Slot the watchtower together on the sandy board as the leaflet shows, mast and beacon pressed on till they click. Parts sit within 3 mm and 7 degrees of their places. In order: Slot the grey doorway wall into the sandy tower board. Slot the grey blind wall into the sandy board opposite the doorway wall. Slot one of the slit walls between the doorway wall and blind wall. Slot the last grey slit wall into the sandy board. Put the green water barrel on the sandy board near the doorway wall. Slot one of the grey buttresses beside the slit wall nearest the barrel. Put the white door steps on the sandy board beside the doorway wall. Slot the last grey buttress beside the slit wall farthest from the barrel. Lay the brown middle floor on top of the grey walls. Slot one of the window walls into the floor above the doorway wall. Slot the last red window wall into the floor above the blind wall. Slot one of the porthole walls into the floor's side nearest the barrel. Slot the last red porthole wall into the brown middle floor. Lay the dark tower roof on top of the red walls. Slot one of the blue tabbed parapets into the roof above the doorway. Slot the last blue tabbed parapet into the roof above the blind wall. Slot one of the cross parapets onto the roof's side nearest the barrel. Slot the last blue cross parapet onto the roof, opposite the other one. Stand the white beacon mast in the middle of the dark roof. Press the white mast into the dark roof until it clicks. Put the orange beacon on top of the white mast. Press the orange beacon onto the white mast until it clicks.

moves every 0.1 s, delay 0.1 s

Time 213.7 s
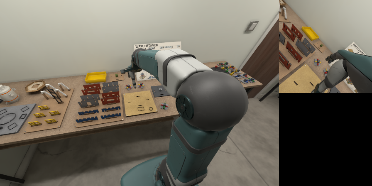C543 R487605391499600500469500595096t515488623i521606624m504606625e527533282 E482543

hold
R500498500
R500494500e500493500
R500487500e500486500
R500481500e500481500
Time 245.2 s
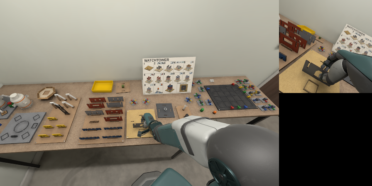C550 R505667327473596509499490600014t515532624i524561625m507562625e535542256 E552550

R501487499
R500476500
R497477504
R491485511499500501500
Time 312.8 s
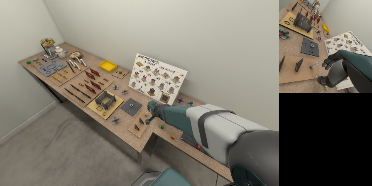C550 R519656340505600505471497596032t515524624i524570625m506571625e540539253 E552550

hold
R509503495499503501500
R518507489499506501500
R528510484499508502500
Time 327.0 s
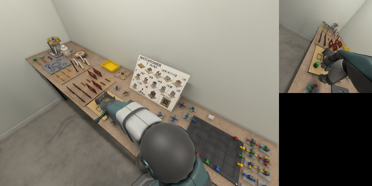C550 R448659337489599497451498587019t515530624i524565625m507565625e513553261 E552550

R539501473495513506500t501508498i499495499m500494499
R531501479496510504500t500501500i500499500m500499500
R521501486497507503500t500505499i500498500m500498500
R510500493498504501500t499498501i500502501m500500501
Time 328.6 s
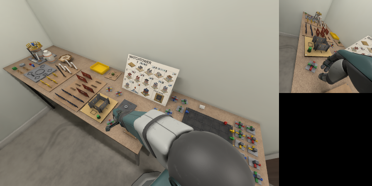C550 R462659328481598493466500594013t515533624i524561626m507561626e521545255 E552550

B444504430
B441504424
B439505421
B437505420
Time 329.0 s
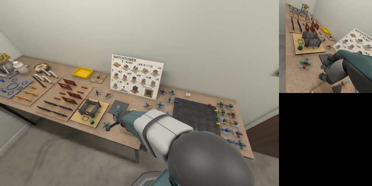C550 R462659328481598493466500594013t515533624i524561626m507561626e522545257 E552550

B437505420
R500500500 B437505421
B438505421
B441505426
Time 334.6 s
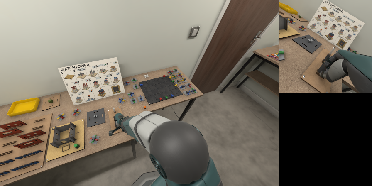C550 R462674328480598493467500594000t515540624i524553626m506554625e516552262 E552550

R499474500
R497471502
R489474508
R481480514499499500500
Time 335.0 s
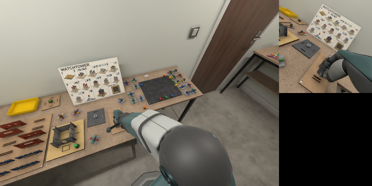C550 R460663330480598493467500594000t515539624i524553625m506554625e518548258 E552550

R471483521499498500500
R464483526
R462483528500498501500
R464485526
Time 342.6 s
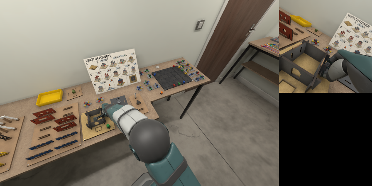C550 R437675347478597492465499593000t515539624i522552625m507553625e504569272 E552550

R500497500
R500497500
Ri499488495
hold
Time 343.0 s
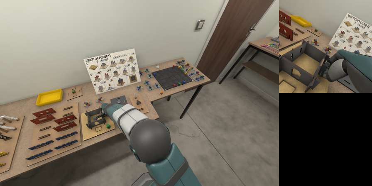C550 R437673347478597492464500593000t515539624i522552625m507553625e505568271 E552550

hold
hold
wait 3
R501501500500501501500
R502501501499502501500
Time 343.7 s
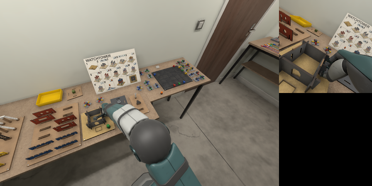C550 R437674347478597492464500593000t515539624i524552625m508553625e505568271 E552550

R502502501499502501500
R501503500
R501504500
R501504500
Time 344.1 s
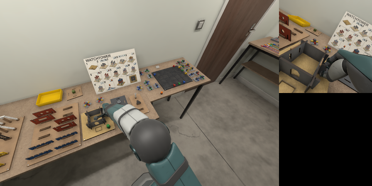C550 R437674347476597492467500594000t515539624i524552625m508553625e505568272 E552550

hold
R500504499
hold
hold
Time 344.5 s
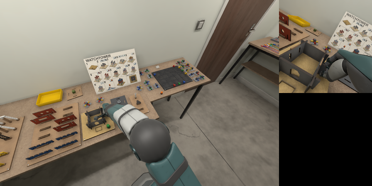C550 R437675347476597492467500594000t516539624i524552625m508553625e504569272 E552550

hold
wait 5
R501505500
hold
hold
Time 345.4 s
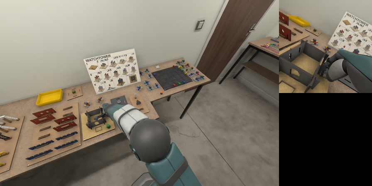C550 R437675348476597492467500594000t516539624i524552625m508553625e504569272 E552550

R500505499
hold
hold
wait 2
R501501499
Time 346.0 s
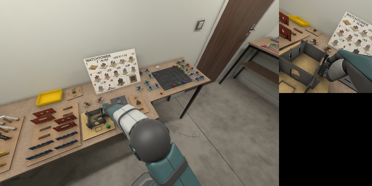C550 R437675347476597492467500594000t516539624i524552625m508553625e504569272 E552550

R501497499
R500497500
hold
hold
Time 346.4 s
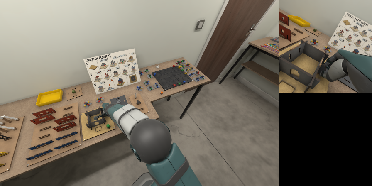C550 R437674347476597491467500594000t515539624i524552625m508553625e505568272 E552550

hold
Rt503522491m498490495
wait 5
R500501500501499500500
R500502500
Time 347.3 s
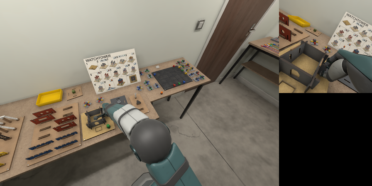C550 R437674347476597492466500594000t516540624i524552625m507553625e505568272 E552550

R501503499
R500503500
R500504500
hold
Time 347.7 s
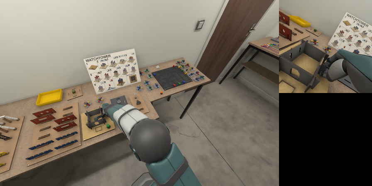C550 R437675347476597492466499594000t516540624i524553625m507553625e505568272 E552550

R501504499
hold
hold
hold
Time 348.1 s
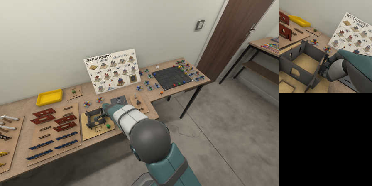C550 R437675347476597492466499594000t516540624i524553625m507553625e505568272 E552550

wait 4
R501500500
R501497500
R500496500
hold
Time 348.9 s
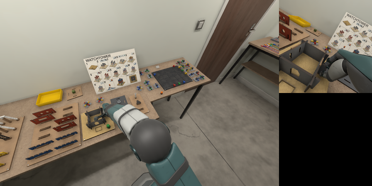C550 R438674347477597492466499594000t516540624i524553625m507553625e505568272 E552550

hold
hold
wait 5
R500501500
R501503500
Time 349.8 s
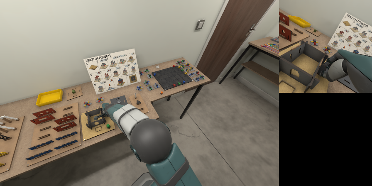C550 R437673347477597492466499594000t516540624i524553625m507553625e505568271 E552550

R501503500
R500503500
R500504499
R500505499
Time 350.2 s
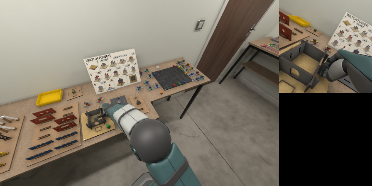C550 R437674347477597492466499594000t516540624i524553625m507553625e505568272 E552550

hold
hold
hold
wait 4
R500501500
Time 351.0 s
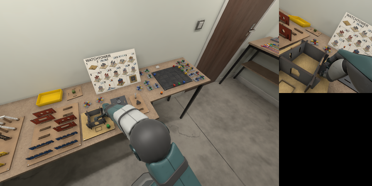C550 R437675347476597492466499594000t516540624i524553625m507553625e504568272 E552550

R500497500
R500497500
hold
R501499499
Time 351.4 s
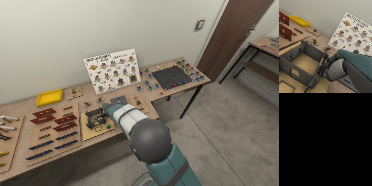C550 R437674347477597492466499594000t516540624i524553625m507553625e505568272 E552550

hold
hold
hold
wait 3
R499500500502500502500
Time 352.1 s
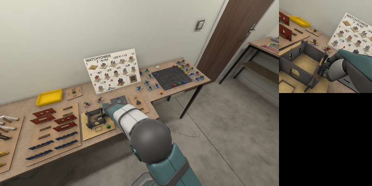C550 R438674347477597492466499594000t516540624i524553625m507553625e505568271 E552550

R499500501504499503500
hold
R500501500
R500503500501500500500
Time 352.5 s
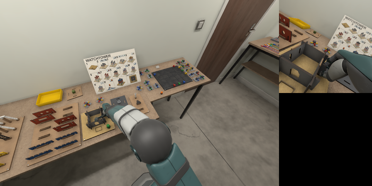C550 R437674347474597496465495594000t516540624i524553625m507553625e505568271 E552550

R500503500
R500504500500500500500
R500504500
hold
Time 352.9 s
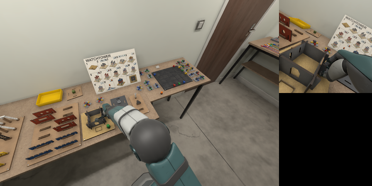C550 R437675348474597496465494594000t516540624i524552625m507553625e504568272 E552550

hold
R500502500
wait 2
R500503500
R500504500
R499505500
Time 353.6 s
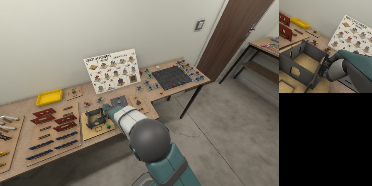C550 R437676348474597496465494594000t516540624i524552625m507553625e504569272 E552550

R499506500
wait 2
R500504500
R500502500t501516494i498491496m499493497
Rt500506498i499497499m499497499
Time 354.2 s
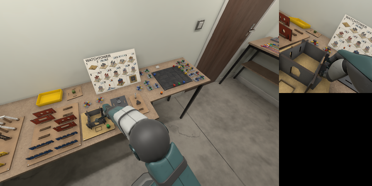C550 R437676348474596496465494594000t516540624i524552625m507553625e504569272 E552550

Rt500499500i500501500m500501500
Rt500497500i500503500m500503500
Rt500495500i500505500m501505500
Rt500493500i500509500m500508500
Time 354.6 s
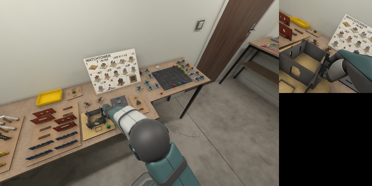C550 R437677347474597496465495594004t516536624i524555625m507556625e504569272 E552550

Ri500507500m500506500
Rt500498500i500504500m499503500
hold
hold
R500489499i500499500
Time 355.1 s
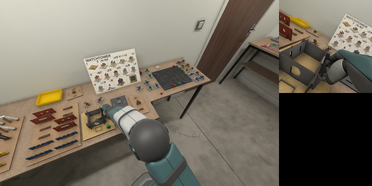C550 R437677347474597496465495594015t516532624i524562626m506562625e504569272 E552550

R500478499
R500468500
R501464500
R501470500
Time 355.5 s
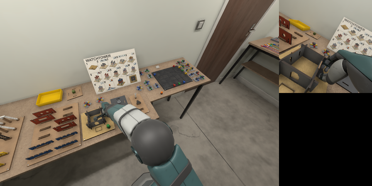C550 R437666347474596496465494594014t516532624i524561626m506561625e507563268 E552550

R500480500
R499491500
hold
hold
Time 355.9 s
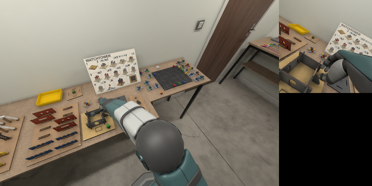C550 R437659347474597496465495594014t516532624i524561625m506561625e508560267 E552550

hold
Rt499499501i500503501m500499500
Rt499490502i499513502m499492494
Rt499474502i497529502m499482476
Rt500463499i494537498m499483460
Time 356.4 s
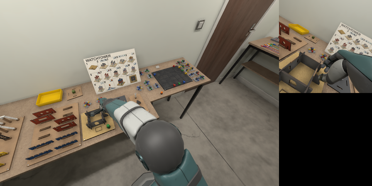C550 R437659347474597496465495594020t515527626i523569627m506557622e508560267 E552550

Rt501465497i495532496m501491460
Ri494518496m501499476
Rm501500490
Rm500500495
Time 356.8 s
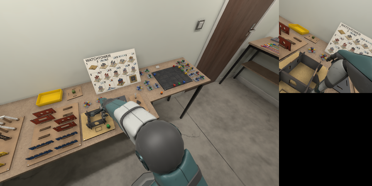C550 R437659347474597496465495594070t515489623i516606624m506543578e508560267 E552550

hold
R507500498501500499500t500515501i500489501
R518502496502499498500t500516501m500501499
R530503494503499497500t500514501i500487501
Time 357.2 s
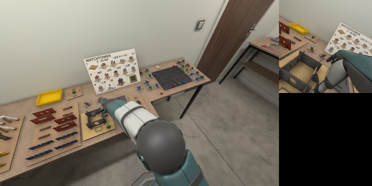C550 R440659347475597497465494593055t516499625i515596625m506543575e510558266 E552550

R539505492504499497500t500511500i500487500
R545506491505499496500t500512500i500486500
R547506490505499495500i500488500
R548506490504499495500i500495500m500500499
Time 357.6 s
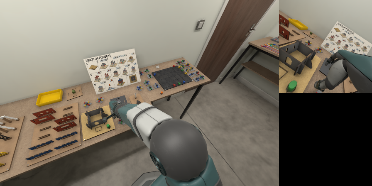C550 R456661344480598503463490592037t516511625i515583625m506544574e515554264 E552550

R548506491504499495500t500502500i500497500m500499500
R547506491504500495500t500504500i500493500m500500499
R546506491504500495500t500514498i501484498m500500497
R539505493503500495500t500503500i500496500m500501500
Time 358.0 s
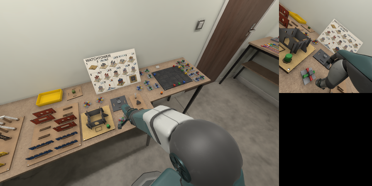C550 R479664339488599510462486591025t516518624i516573625m506544573e525547261 E552550

R529503495502500496500t499497500i499506500m500500501
R517502497i499510501
R508501499t500495500
R503500501500500500500
